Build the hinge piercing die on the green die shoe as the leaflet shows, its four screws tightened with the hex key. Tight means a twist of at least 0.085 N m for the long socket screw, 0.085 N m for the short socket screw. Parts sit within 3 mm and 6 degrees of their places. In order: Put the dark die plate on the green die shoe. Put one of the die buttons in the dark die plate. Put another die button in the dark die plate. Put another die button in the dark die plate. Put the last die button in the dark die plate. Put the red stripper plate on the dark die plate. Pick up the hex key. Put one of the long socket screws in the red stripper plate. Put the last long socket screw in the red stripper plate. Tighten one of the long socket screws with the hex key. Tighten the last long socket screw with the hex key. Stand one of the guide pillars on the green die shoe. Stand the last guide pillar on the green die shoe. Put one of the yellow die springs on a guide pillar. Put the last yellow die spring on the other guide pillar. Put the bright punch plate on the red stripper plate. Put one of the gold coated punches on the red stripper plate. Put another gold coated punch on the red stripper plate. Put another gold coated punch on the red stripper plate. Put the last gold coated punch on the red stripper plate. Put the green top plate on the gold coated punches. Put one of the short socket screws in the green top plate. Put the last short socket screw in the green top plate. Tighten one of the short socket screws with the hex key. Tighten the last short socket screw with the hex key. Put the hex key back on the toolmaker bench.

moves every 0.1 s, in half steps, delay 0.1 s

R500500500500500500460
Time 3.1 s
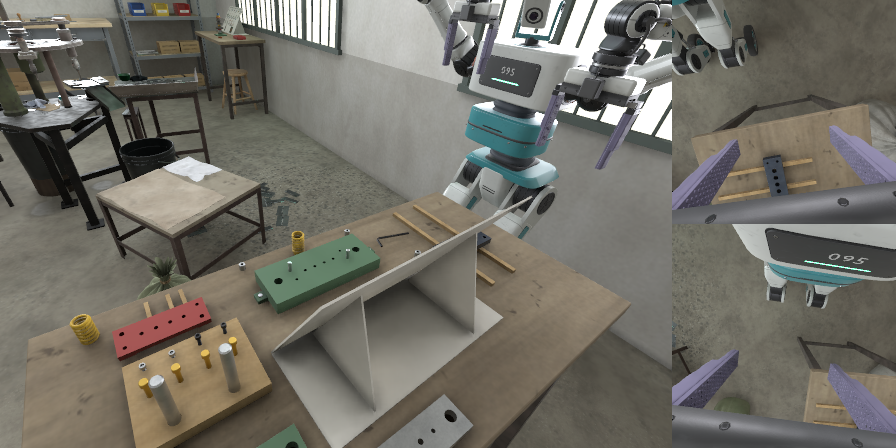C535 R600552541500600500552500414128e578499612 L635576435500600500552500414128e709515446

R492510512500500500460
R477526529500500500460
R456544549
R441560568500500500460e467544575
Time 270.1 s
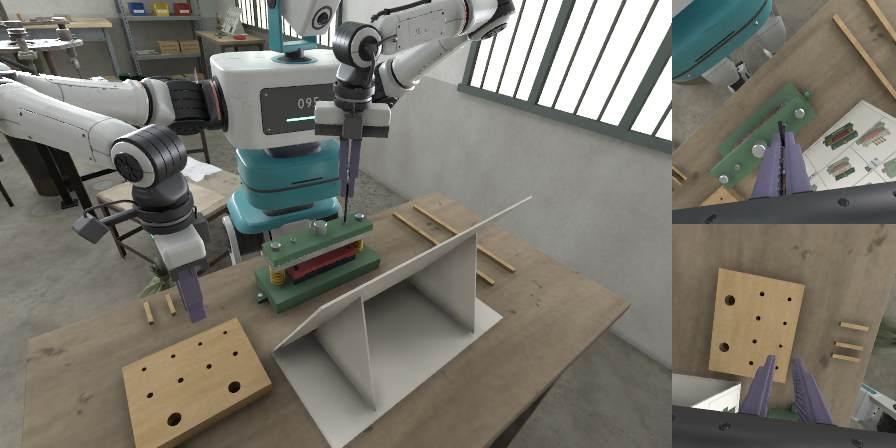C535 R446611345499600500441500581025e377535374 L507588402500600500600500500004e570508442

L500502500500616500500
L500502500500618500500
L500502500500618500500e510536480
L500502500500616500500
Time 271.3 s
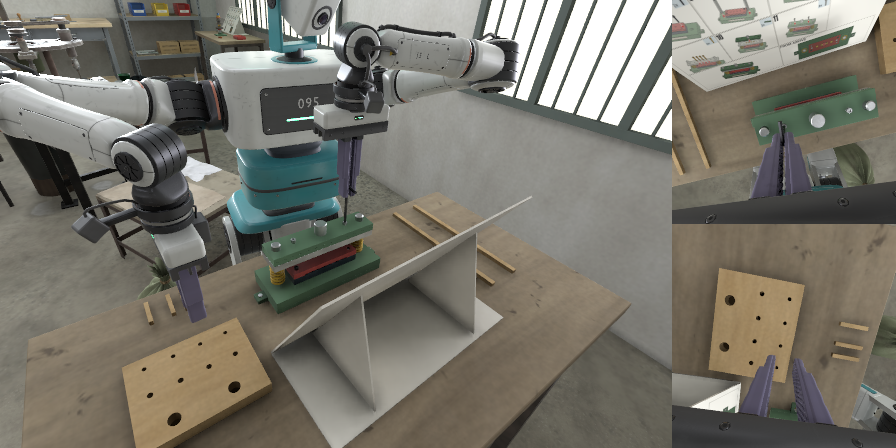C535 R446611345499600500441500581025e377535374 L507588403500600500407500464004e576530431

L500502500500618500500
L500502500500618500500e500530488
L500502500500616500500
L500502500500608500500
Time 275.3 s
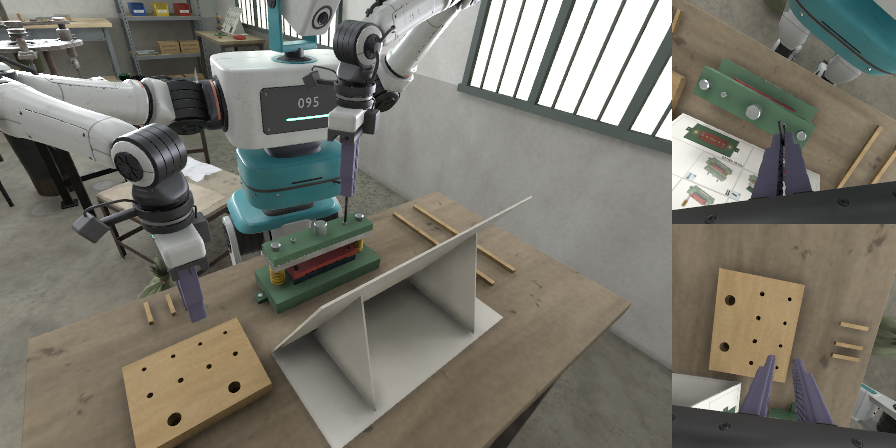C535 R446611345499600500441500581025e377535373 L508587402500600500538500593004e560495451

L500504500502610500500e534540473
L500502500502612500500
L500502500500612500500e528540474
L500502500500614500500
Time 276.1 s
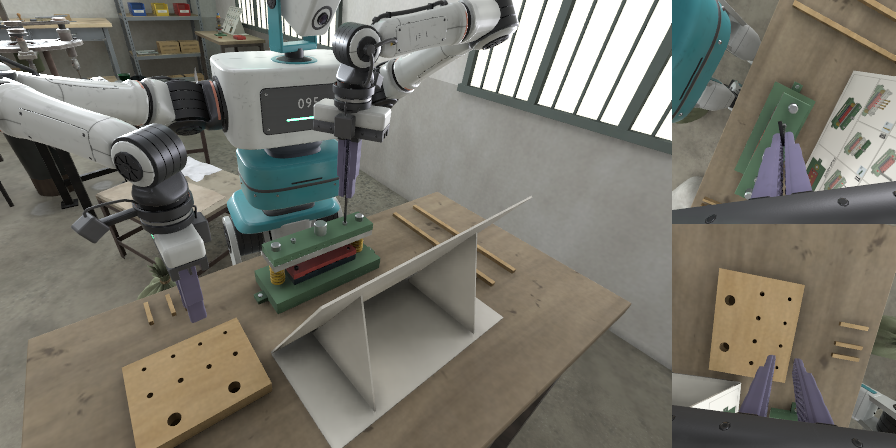C535 R446611345499600500441500581025e377535374 L507588402500600500593500463004e572512440

L500502500500612500500
L500502500500614500500e511534482
L500502500500614500500
L500502502500612500500e506526489
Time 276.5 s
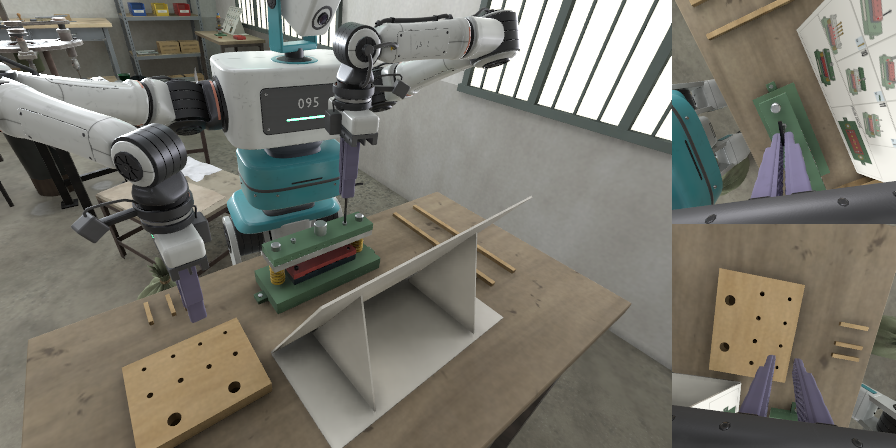C535 R446611345499600500441500581025e377535374 L507588402500600500522500402004e575520436

L500502502500612500500e505518493
L500502502500614500500
L500502502500614500500e503530485
L500502500500612500500
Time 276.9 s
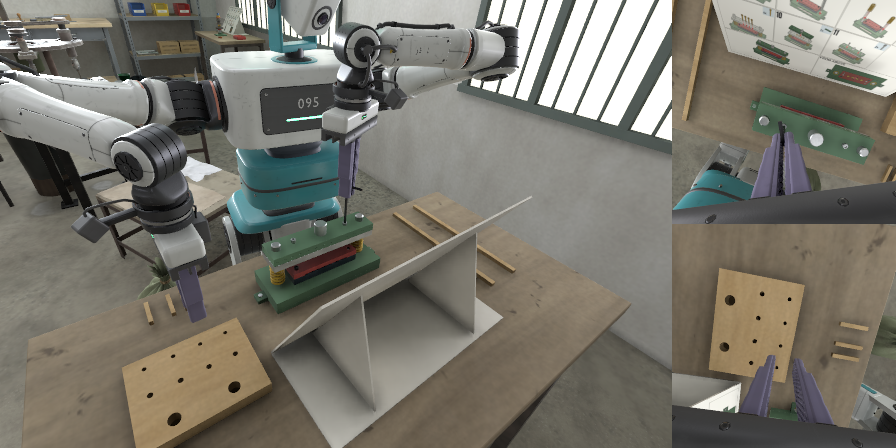C535 R446611345499600500441500581025e377535374 L507588403500600500450500413004e576525433

L500502500500612500500
L500502500500614500500e502530487
L502502500500614500500
L500502500500606500500
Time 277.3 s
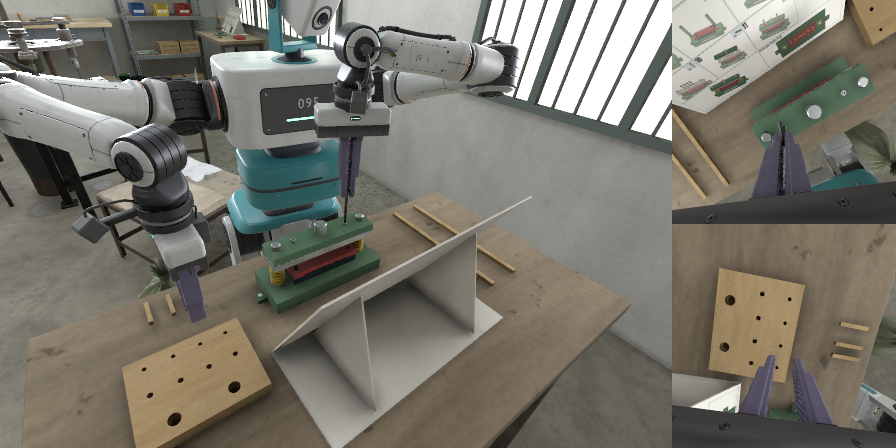C535 R446611345499600500441500581025e377535374 L507588403500600500402500481004e576532430

L500502500500568500500e499514494
hold
hold
hold
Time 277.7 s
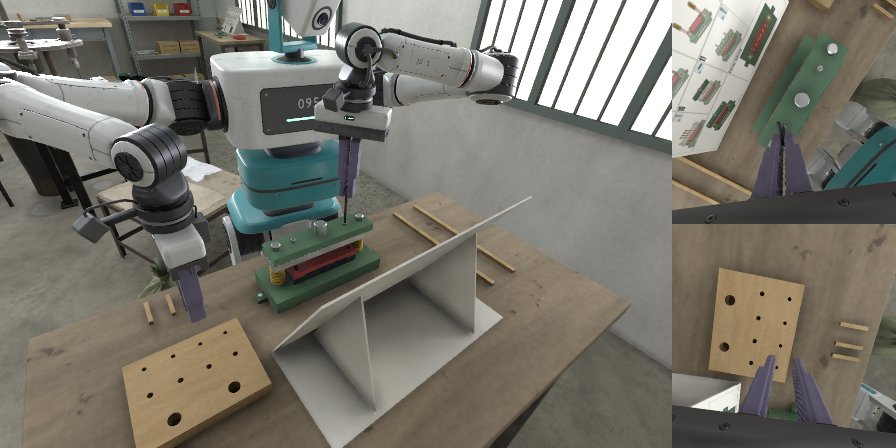C535 R446611345499600500441500581025e377535374 L507588403499600500405499530005e577536429

L500500502502484498500
L500496502502466498500
L500484500500464500500
L500470500500466500500
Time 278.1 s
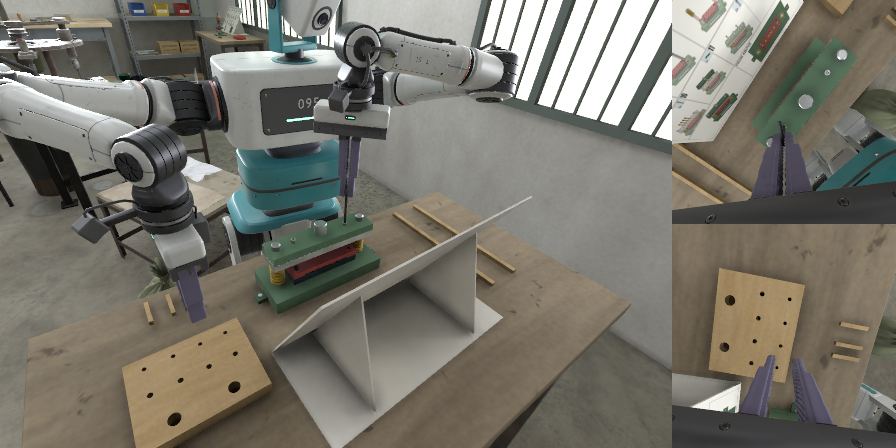C535 R446611345499600500441500581025e377535374 L507587403500600500401500514005e576535429

L495470497500444500500
L491478494500416500500e487460508
L486484490500398500500e483456509
L482486489500392500500e479458508
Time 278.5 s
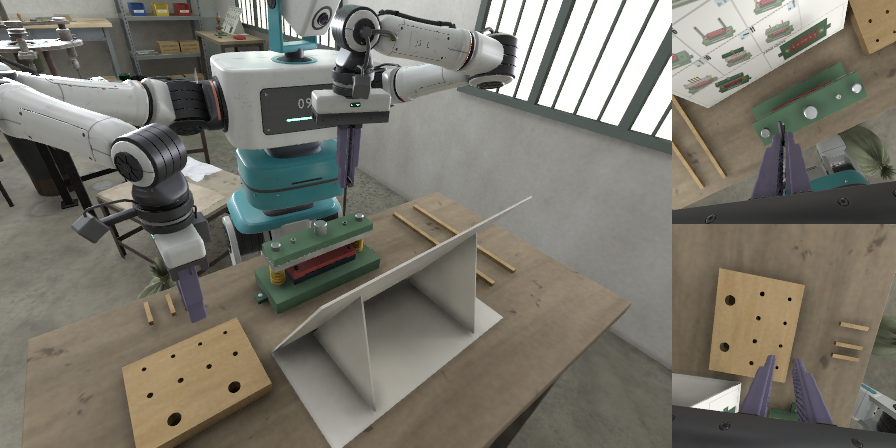C535 R446611345499600500441500581025e377535374 L506582402500600500406500465004e575528431

L481488487500390500500e477460506
L479490486500390500500e475460507
L479492486500388500500e475462507
L479492486500388500500e473462509
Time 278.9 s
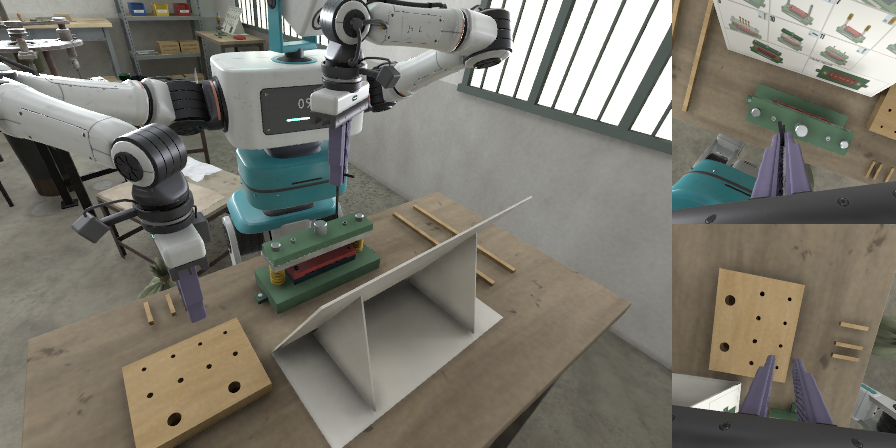C535 R446611345499600500441500581025e377535374 L502579399500600500454500411004e569519432

L479492486498390500500e472462511
L479494488498390500500e470462512
L479494488500390502500e468464512
L479494486500390502500e465464511
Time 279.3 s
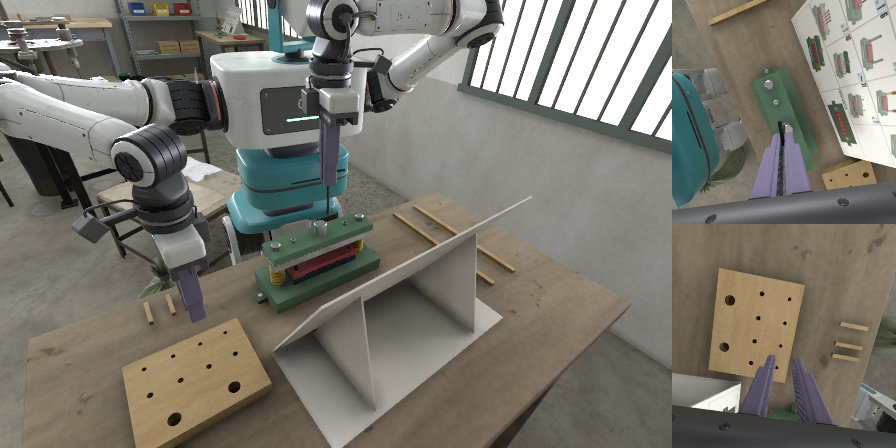C535 R446611345499600500441500581025e377535374 L498578396500600500535500406004e563511434

L479492486500388500500e461464511
L479492488500388500500e458466514
L479494488500390502500e458468516
L479494486500390502500e456468516
